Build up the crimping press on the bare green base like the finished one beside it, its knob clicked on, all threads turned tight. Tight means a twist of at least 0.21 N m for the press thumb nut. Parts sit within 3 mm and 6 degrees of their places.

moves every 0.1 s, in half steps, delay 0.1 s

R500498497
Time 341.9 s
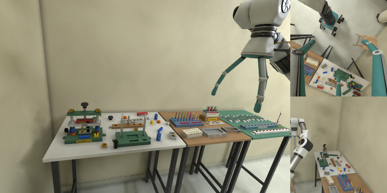C516 R595530367500600500405500469175t500404700i583548700m417548700e665490412

R503492498t500506500i495497500m505497500
R503482498t500512500i490494500m510494500
R505478496t500512500i490494500m510494500
Rt500511500i491495500m509495500
Rt500511500i490495500m510495500
R502496499t500511500i490495500m510495500
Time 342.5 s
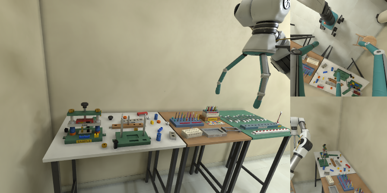C516 R595527367500600500405500469149t500420700i570540700m430540700e665489411

Rt500511500i491495500m509495500
Rt500511500i491494500m509494500
Rt500511500i491494500m509494500
Rt500511500i490494500m510494500
Rt500511500i490494500m510495500
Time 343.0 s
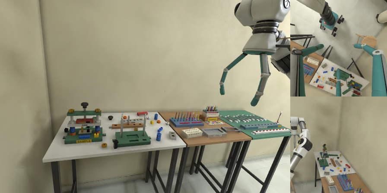C516 R595527367500600500405500469112t500438700i555531700m445531700e665489411

Rt500511500i490494500m510494500
R503488493501500502500t500511500i490494500m510494500e502492499
R505472486504500502500t500512500i490494500m510494500e505474489
R508452474505500504500t500504500i496498500m504498500e508452477
R511432465508500504500t500514498i483490497m517490497e511436465
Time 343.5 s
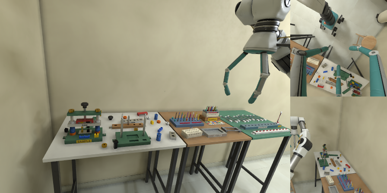C516 R596525367499600501405500469076t500457700i539522700m461523700e666486409

R513424463508500504500t500503500i498499500m502499500e512428459
R512426469508500501500t500507499i492495499m508495499e512430462
R510432473507500503500t500496501i504503501m496502501e511432467
R507436475506500501500e509436471
R508438477506500501500e508436474
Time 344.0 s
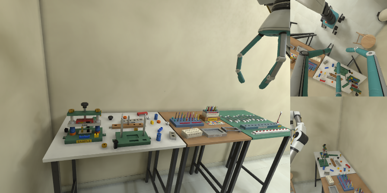C516 R598511361497600506405499469061t500462699i532518699m468518699e668472401

R508436477506500501500e508434474
R506436478507500503500e510434476
R508436480e509436479
R506440481504500502500e509438481
R506442484e507440485
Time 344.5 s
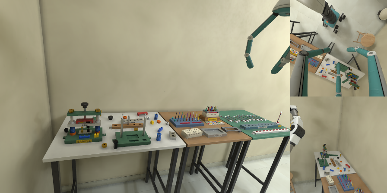C516 R599498357496599510405500469066t500460700i534520699m466519699e670459396

R505452486503500500500e506442491
R503466490e503458498
hold
hold
hold
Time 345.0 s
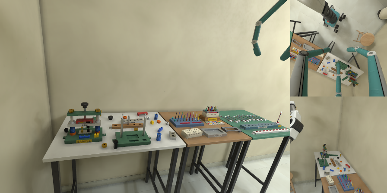C516 R599491355496599511405500469066t500460700i534520699m466519699e670451395

hold
hold
hold
R503498498
R503498498500502500500 B501501502
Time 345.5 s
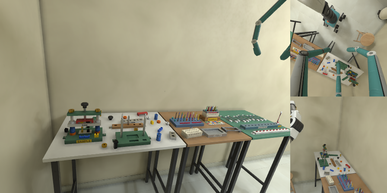C516 R599491355496599511405500469066t500460700i534520699m466519699e671451395

R504498499 B501501504
R506498501 B502501505
R506498501500504500500 B502502505
R510498503 B503502506
R510498503500504500500 B503502508
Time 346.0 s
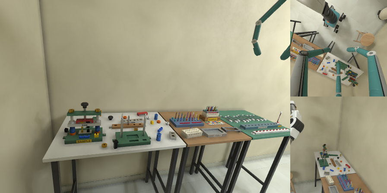C516 R599491355496599511405500469066t500460700i534520699m466519699e669451396

R512500503500504500500 B504503510
R515498504500506500500 B504503510
R514498505500506500500 B505503511
R516498506500508500500 B505504513
R517498507500508500500 B506505514
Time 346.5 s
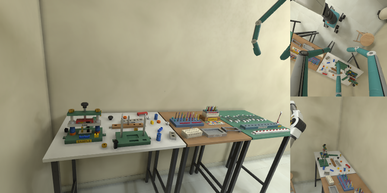C516 R599491355496599511405499469066t500460700i534520699m466519699e667450400

R519500509500508500500 B506505514
R519500509500508500500 B506504515
R521498509500508500500 B507505517
R524498510502508499500 B507505518
R525498511500510500500 B508506518
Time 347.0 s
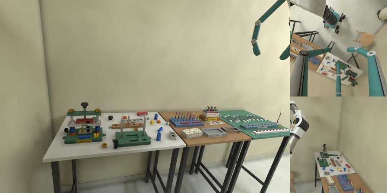C516 R599491355496599511405499468066t500460700i534520699m466519699e662450405

R524500510502510499500 B508506519
R527498510500512500500 B508506520
R525498511500512500500 B508506521
R528498512500512500500 B509506521
R529500513500512500500 B509507522
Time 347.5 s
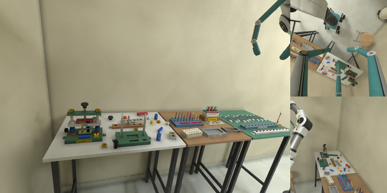C516 R599491355495599511405499468066t500460700i534520699m466519699e656449411

R529498513500512500500 B509507523
R531498512500512500500e527492520 B509507523
R531498512502512499500e527492520 B510507523
R532500514502512499500e525492521 B510508524
R531500515500514500500 B510508524
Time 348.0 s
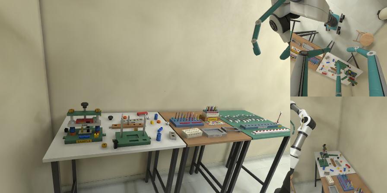C516 R599491355495599511405499468066t500460700i534520699m466519699e649447416

R531500515500514500500 B510507524
R532500514500514500500 B510507525
R533498515500514500500 B510508525
R535498514500514500500 B510508525
R532498514500514497500 B510508525
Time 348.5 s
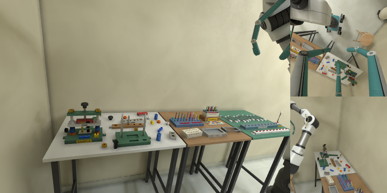C516 R598491355495599511405499468066t500460700i534520699m466519699e641446422

R532500514500512497500 B510507525
R532500514502512499500 B510507525
R533498515500514500500e528492522 B510507525
R535498514500514500500 B510508524
R534498513500514500500 B510508524
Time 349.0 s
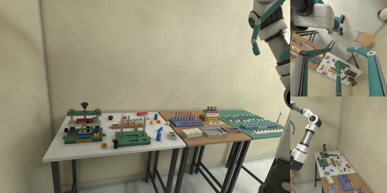C516 R598491355495599511405499468066t500460700i534520699m466519699e633445426

R531500512500512500500 B510508524
R531500512500512500500 B509507524
R532498514500512500500 B509507523
R532498514502514499500 B509507522
R529498513502512499500 B509507522
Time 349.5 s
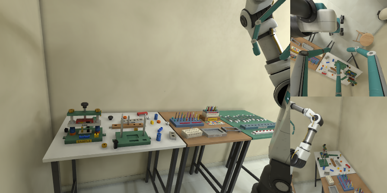C516 R599491355495599511405499468066t500460700i534520699m466519699e624444429

R528500512502512499500 B509506521
R527500510500512500500e524494520 B508506520
R528498512500512500500 B508506520
R528498512500510500500 B508506519
R527498510500510500500 B508505518
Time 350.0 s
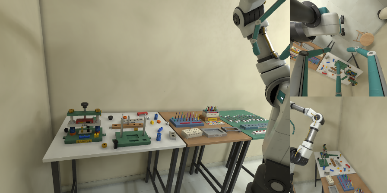C516 R599491355495599511405499468066t500460700i534520699m466519699e617443431

R523500511500510500500 B507505517
R523498508500510500500 B506505517
R522498506500508500500 B506505516
R521498505502508499500 B506505515
R519500506502508499500 B506504513
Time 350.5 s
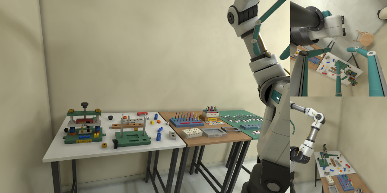C516 R599491355495599511405499468066t500460700i534520699m466519699e611442432

R517500507 B505504512
R516500506500506500500 B505503511
R516498506500506500500 B504503510
R515498504 B503502509
R512498503500504500500e513496511 B503502508
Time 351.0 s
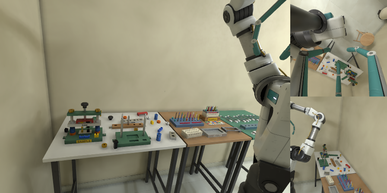C516 R599491355496599511405499469066t500460700i534520699m466519699e607442433

R513498501500504500500 B503502507
R508500501 B502502506
R506500498 B502502504
R505500496500502500500 B501501503
R503498498
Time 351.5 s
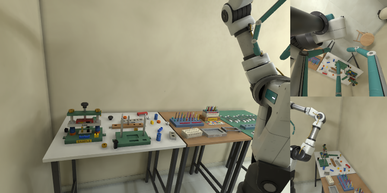C516 R599491355495599511405499469066t500460700i534520699m466519699e605441433

R503498498
hold
hold
hold
hold
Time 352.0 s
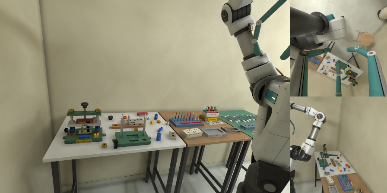C516 R599491355496599511405499469066t500460700i534520699m466519699e605441433

R496498498500502500500
R482498506497506502500
R457498519494514505500e502512533
R425498539487524507500e507520557
R391502564484536509500e511530576
R363508594480548510500e514542598
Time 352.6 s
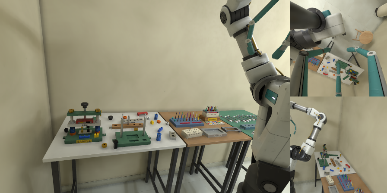C516 R592491359494600507403496477066t500460700i534520699m466519699e606444441

R340520627480558510500e520554614
R326536665480568510500e527568626
R322556702481574508500e537580634
R331582735483578507500e548592635
R352612764488580504500e559602633
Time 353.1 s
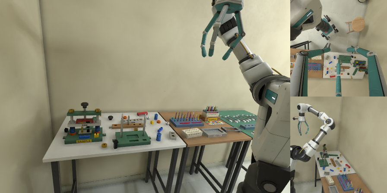C516 R559497388489599497403490521066t500460700i534520699m466519699e611457465

R384640781492582499500e568608626
R420664787496578495500e575610614
R459680776499574491500e580610600
R496686754502566489500e581604585
R523680723504558485500e576594568
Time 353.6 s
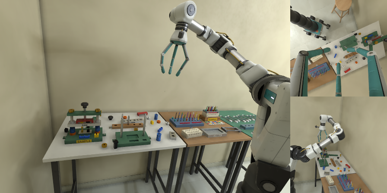C516 R539527443490599496427496568066t500460700i534520699m466519699e625479487

R540662686504548485500e567582553
R547634644505538486500e557564538
R542600600505526489500
R530562559504516492500
hold
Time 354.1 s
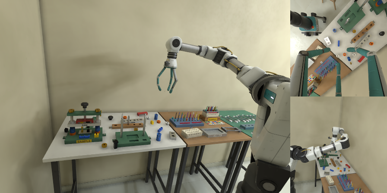C516 R547555477499600499449500586066t500460700i534520699m466519699e635491494

R506510505502504499500
hold
R502498496
hold
hold
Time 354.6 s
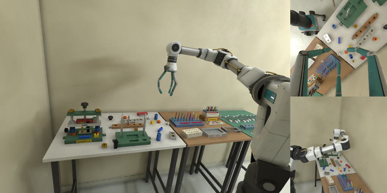C516 R548558479500600500451500587066t500460700i534520699m466519699e636491494

hold
hold
R501494494
hold
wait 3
R502518496t500504500i497498500m503498500
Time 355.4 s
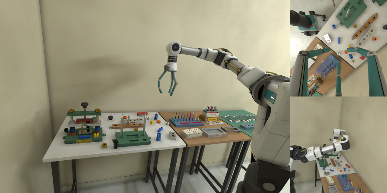C516 R548558479500600500451500587066t500460700i534520699m466519699e636491494

R500542497t500510500i492495500m508496500
R500574497t500512500i490494500m510494500
R499598498t500513500i490494500m510494500
R499620498t500505499i495497499m506497499e497544512
R499636498t500520494i476486492m524487492e494546512
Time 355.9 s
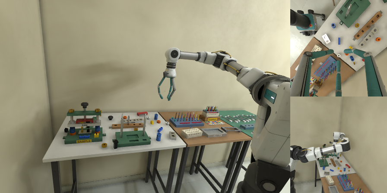C516 R548572479500600500451500587037t500476700i522513699m478512699e635497496

R498646497t500502500i497498500m503499500e488550511
R499650496t500510498i489493497m511494497e485556511
R500650497t500492503i510506504m490505504e481556508
R500644497e480554507
R500626497t500493502e478546504
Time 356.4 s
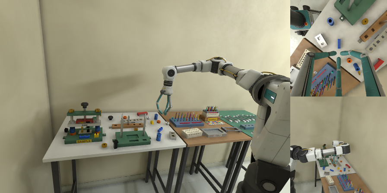C516 R548602479501600500451501587025t500480699i516510698m484509698e631506498

R500608497m497502501e480544502
R500582497
R500560497
R502536499
R502520496
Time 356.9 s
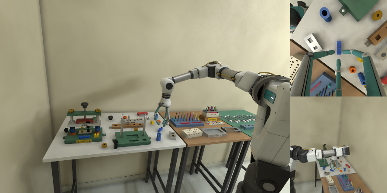C516 R548619479500600500451500587031t500478699i519511699m481511699e628513498

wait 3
R500498497
hold
hold
R500514500
R500528500
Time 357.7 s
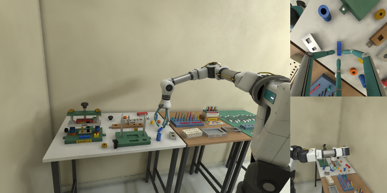C516 R548620479500600500451500587031t500478699i519511699m481511699e628514498

R500534500
R500526500
R500514500
R500506497
hold
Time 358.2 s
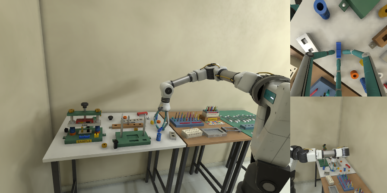C516 R547626479500600500451500587031t500478699i519511699m481511699e626516498

Rt500502500i499499500m502499500
Rt500505500i497498500m504498500
hold
Rt500505500i497498500m504498500
Rt500505500i497498500m504498500
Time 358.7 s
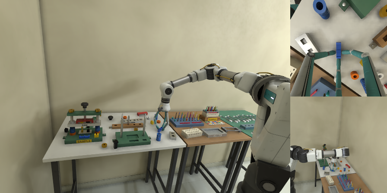C516 R547626479500600500451500587023t500483699i516509699m485509699e626516498

Rt500505500i497498500m504498500
Rt500505500i497498500m504497500
Rt500503499i497498499m503498499
Rt500506498i491495497m508495497
Rt500508497i489494496m510494496
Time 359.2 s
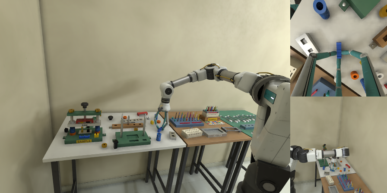C516 R547626479500600500451500587017t500487700i514508699m488508700e626516498

Ri490494496
Rt500507497
R500498497
hold
hold
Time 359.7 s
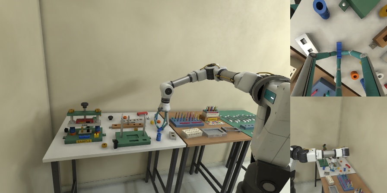C516 R547626479500600500451500587015t500488699i513508699m488507699e626516498

hold
R502474496
R500450490502504499500
R500420473501510502500
R500404448500516500500e504454495
R497400414500522500500e491450491
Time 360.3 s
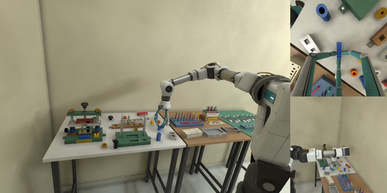C516 R547619477500600500454500589015t500488699i513508699m488507699e628512498

R493406381502528499500e469448485
R489422358502532499500e452456481
R479436348500536500500e430458471
R456442354500538500500e406460459
R430444365499540498500e392464450
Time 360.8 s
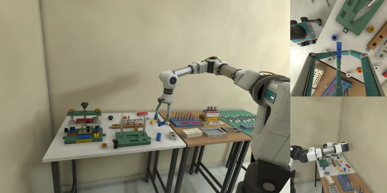C516 R545602454500600501473499596015t500488699i513508699m488507699e617502493

R401446389499540498500e382472439
R376452414498540501500t500506498i492493496m510495496e382482432
R360472436498540501500e384496428
R356502454498538501500e387512426
R375550467498536501500t500507498i490494497m508496497e399540435
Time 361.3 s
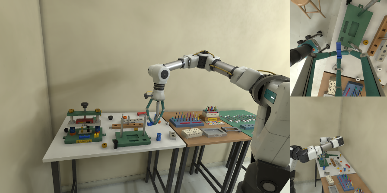C516 R523594435501600500500500600015t500487699i514507699m489507699e592498479

R402590477501532502500
R439612484501528502500
R467614492502522503500
R485594496501516504500
R495572496500510503500
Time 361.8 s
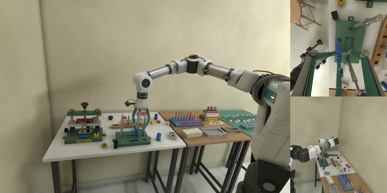C516 R506612431501600500520500598015t500487699i514507699m489507699e579510471

R498546497
R500526497i490495496m507494497
R500512497
R500502497501500502500
hold
